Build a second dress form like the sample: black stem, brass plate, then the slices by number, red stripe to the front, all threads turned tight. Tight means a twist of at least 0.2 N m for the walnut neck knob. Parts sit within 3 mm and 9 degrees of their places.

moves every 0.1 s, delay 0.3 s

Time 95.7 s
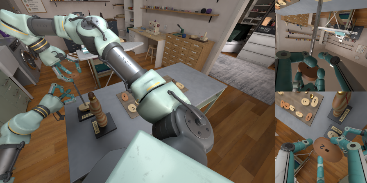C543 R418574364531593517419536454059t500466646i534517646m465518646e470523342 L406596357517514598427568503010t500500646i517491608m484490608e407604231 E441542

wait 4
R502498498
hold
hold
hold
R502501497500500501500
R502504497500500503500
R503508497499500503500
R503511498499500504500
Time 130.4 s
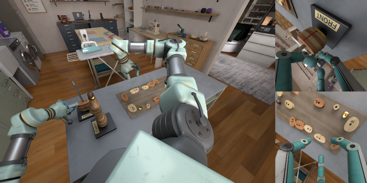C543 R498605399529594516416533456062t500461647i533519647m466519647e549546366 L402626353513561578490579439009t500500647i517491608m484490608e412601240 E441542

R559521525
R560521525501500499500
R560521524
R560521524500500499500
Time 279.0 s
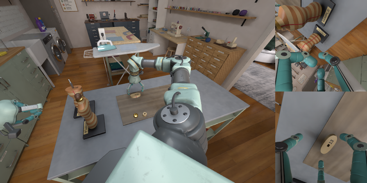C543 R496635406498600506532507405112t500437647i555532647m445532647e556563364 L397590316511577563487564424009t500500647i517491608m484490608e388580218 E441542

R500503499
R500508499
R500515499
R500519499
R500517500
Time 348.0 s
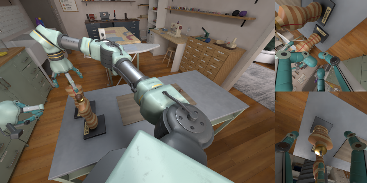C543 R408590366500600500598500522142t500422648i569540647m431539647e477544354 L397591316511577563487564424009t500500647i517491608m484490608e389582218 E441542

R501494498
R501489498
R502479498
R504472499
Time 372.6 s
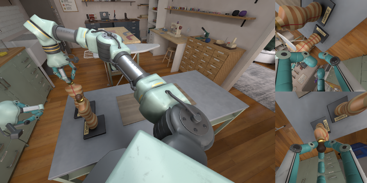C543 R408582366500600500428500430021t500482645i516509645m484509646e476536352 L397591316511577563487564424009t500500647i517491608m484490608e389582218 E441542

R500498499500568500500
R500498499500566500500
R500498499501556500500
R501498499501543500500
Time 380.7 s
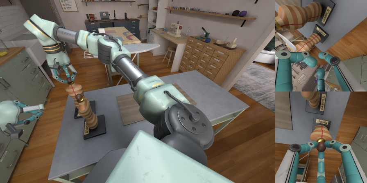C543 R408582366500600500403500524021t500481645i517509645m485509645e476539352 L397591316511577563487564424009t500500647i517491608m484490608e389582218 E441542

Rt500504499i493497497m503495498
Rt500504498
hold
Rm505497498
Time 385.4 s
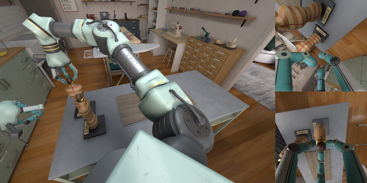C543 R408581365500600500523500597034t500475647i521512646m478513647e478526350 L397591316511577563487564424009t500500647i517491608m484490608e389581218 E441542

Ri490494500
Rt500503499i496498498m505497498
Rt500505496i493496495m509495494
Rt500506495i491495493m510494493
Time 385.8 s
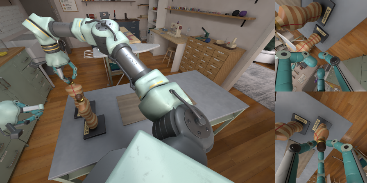C543 R408581365500600500469500595027t500480647i519511647m481511647e478526349 L397591316511577563487564424009t500500647i517491608m484490608e389581218 E441542

R501498498500502500500i492495495m509495495
R502497498500512500500
R502497498501524500500
R501497497501542500500
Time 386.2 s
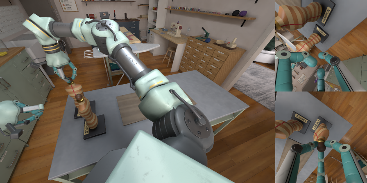C543 R408582365500600500467500594022t500482646i517510646m483509646e478526349 L397591316511577563487564424009t500500647i517491608m484490608e389581218 E441542

R501497497501555500500e495508499
R501497498500564501500
R501497498500567501500i490497496m508494496
R501497498500568501500t500508497i489497495m509493495
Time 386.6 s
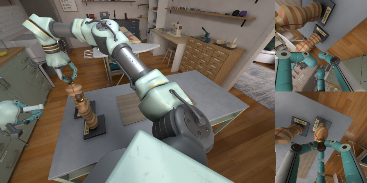C543 R408582365501600500499500600022t500482646i518509646m484510646e478526349 L397591316511577563487564424009t500500647i517491608m484490608e389581218 E441542

R501497498501568500500t500509496i488496494m511492494
R502497498501568500500i487495494
R502497498501568500500
R502497498500568501500t500509496
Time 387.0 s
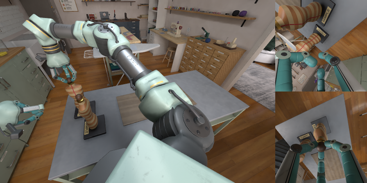C543 R408582365500600500571500571022t500482646i517509646m484510646e478529350 L397591316511577563487564424009t500500647i517491608m484490608e389582218 E441542

R502497498500567501500
R502497498500567501500
R502497498501567500500
R502497498501568500500
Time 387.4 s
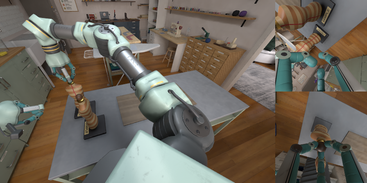C543 R408582365500600500600500497021t500482646i517509646m484509646e478530351 L398591316511577563487564424009t500500647i517491608m484490608e389582218 E441542

R502497498500568500500
R502497498500568500500
R503497498500568500500
R502497497501568500500
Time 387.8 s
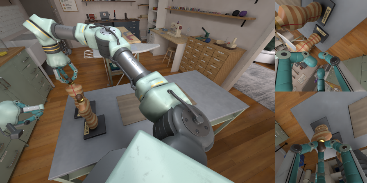C543 R408582365500600500574500433021t500482646i517509646m484509646e478531351 L398591316511577563487564424009t500500647i517491608m484490608e389582218 E441542

R502497497501567500500e493510498
R502497497500567500500
R502497497500567500500
R502497497500568500500
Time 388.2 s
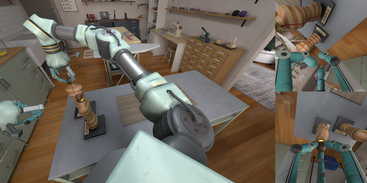C543 R408582366500600500501500400021t500482646i517509646m483509646e478533351 L398591316511577563487564424009t500500647i517491608m484490608e389582218 E441542

R502497497500568500500
R502497497500568500500
R502497497500567500500
R502497497500567500500
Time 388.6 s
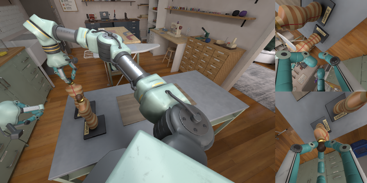C543 R408582365500600500429500430021t500482646i517509646m483509646e477536352 L398591316511577563487564424009t500500647i517491608m484490608e389582218 E441542

R501497497501566500500
R501497497501557500500
R501497497500544500500
R501497497500525501500
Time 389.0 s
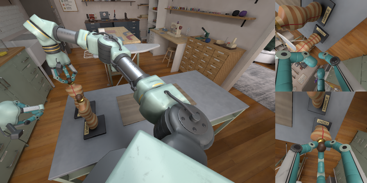C543 R408582365500600500400500504021t500482646i517509646m484509646e477538352 L398591316511577563487564424009t500500647i517491608m484490608e389582218 E441542

R501497497500512501500t500506497i493497497m508495496
hold
R501497497500500500500
hold
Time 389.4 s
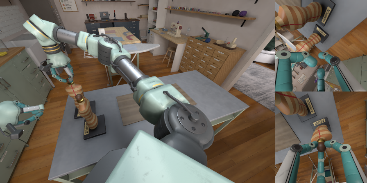C543 R408582365500600500418500558021t500482646i517509646m484509646e476540352 L397591316511577563487564424009t500500647i517491608m484490608e389582218 E441542

hold
Rt500505498i494498498m506496497
R501497497500499500500t500502499i498499499m502499499
Rt500499500i501500500m499500500
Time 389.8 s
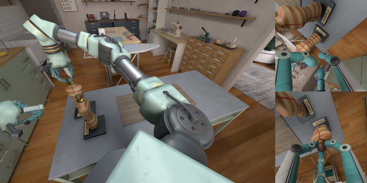C543 R408582365500600500420500560022t500482646i517510646m484509646e476540352 L397591316511577563487564424009t500500647i517491608m484490608e389582218 E441542

R501498498500498500500t500498500i502501500m498501500
R501498498500494500500t500497500i503502500m498501500
R501499498500487500500t500497500i503502500m498502500
R501499498500475500500i502501500
R501499499500462500500
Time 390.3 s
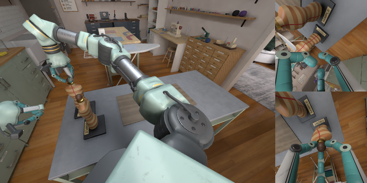C543 R408582365500600500419500559025t500480646i518510647m481510647e476540352 L397591316511577563487564424009t500500647i517491608m484490608e389582218 E441542

R501499499500450500500t500498500
R501499499500441500500m499500500
R501499498500437500500t500498500i501501500
R501498498500435500500
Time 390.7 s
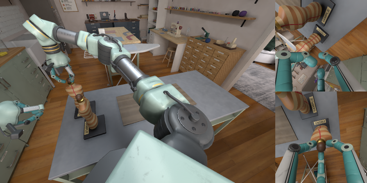C543 R408582365500600500407500536031t500478646i521512646m480512647e476539352 L397591316511577563487564424009t500500647i517491608m484490608e389582218 E441542

R501498498500435500500
R501499498500435500500
R501498498500435500500
R501498498500434500500e495497495
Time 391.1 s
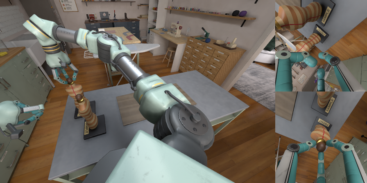C543 R408582365500600500406500465033t500476646i522512646m479512647e477536352 L397591316511577563487564424009t500500647i517491608m484490608e389582218 E441542

R501498498500434500500
R502499498500434500500
R502499498500435500500
R502499498500435500500
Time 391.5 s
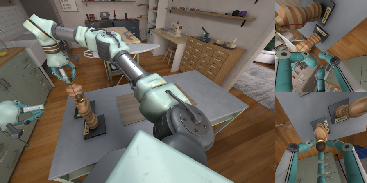C543 R408582365500600500468500405034t500475646i522513647m479512647e477534351 L397591316511577563487564424009t500500647i517491608m484490608e389582218 E441542

R501499498500435500500
R501498498500435500500
R501498498500435500500
R501498498500434500500
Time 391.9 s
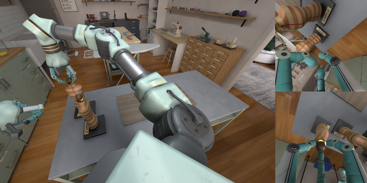C543 R408582365501600500536499407034t500475646i522513647m479512647e477532351 L397591316511577563487564424009t500500647i517491608m484490608e389581218 E441542

R501499498500434501500
R501499498500434500500
R501498498500435500500
R501498498500435500500
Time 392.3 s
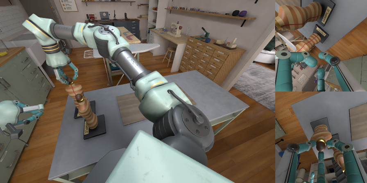C543 R408582365501600500595499469034t500475646i522513647m479512647e477529350 L397591316511577563487564424009t500500647i517491608m484490608e389581218 E441542

R501498498500435500500
R502499498500434500500
R501499498500434500500
R502499498500435500500
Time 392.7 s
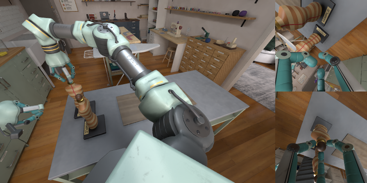C543 R408582365500600500593500536034t500475646i522513647m479512647e477528350 L397591316511577563487564424009t500500647i517491608m484490608e389581218 E441542

R501498498500435500500
R501498498500437500500
R501499498500445500500
R501499498500458500500t500503500i497498500m504498500
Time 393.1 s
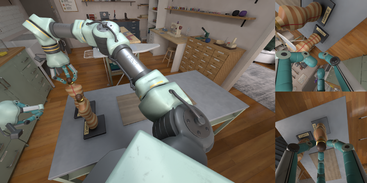C543 R408582365500600500531500595034t500475646i522513647m479512647e478527350 L397591316511577563487564424009t500500647i517491608m484490608e389581218 E441542

R501499498500476500500t500511500i490494500m510494500
Rt500511500i490494500
Rt500505498i493496497m508496496
Rt500510493i485491489m517490488
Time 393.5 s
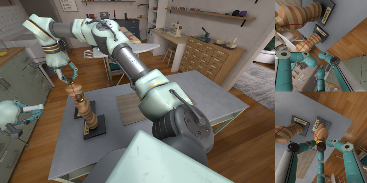C543 R408582365500600500474500596033t500476646i522512647m479512647e478526349 L397591316511577563487564424009t500500647i517491608m484490608e389581218 E441542

Rt500517489i476486482m526485481
R502498498500502500500t500519489i475486482m526485481
R502496497500511500500m526486482
R502496497500524500500t500519489i475487483
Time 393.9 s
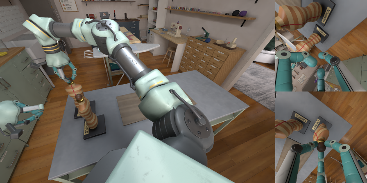C543 R408582365500600500465500594022t500482646i517509646m483509647e478526349 L397591316511577563487564424009t500500647i517491608m484490608e389581218 E441542

R502496497500543500500i474487483m526485481e493507499
R502497497500557500500i474486482m526484481
R502497497500565500500t500519489
R501497497500568500500
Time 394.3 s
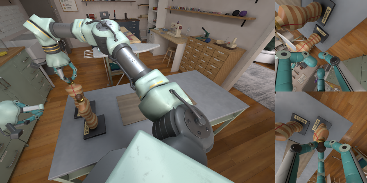C543 R408582365500600500476500597020t500483645i516508645m485509646e478526349 L397591316511577563487564424009t500500647i517491608m484490608e389581218 E441542

R501497497500569500500
R501497497500569500500
R502497497501569500500
R502497497501569500500
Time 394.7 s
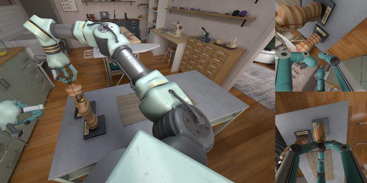C543 R408583365500600500555500584020t500483645i516508645m485509646e478528350 L398591316511577563487564424009t500500647i517491608m484490608e389582218 E441542

R502497497501569500500
R502497497500569501500
R501498497500569501500
R501498497500569501500
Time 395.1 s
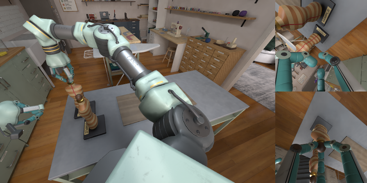C543 R408583365501600500597499526020t500483645i516508645m485509646e478529350 L397591316511577563487564424009t500500647i517491608m484490608e389582218 E441542

R501498497500568500500
R501498497500568500500
R501498498500569500500t500520489i474488483
R501498498500569500500e493510498
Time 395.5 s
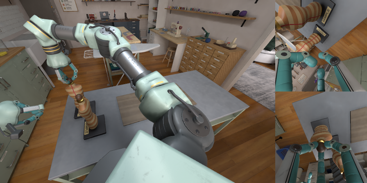C543 R408583365500600500579500438020t500482645i516508645m485509645e478531351 L397591316511577563487564424009t500500647i517491608m484490608e389582218 E441542

R502498498500569500500m524483482
R502498498500567500500
R502498497501558500500
R502498497501545500500
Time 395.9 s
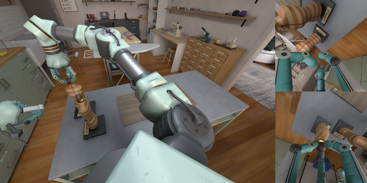C543 R408583365500600500518500402020t500482645i516508645m485509645e477533351 L397591316511577563487564424009t500500647i517491608m484490608e389582218 E441542

R502498497500527500500i472491482m522480482
Ri471492483m520478483
hold
Ri470494482m519476482
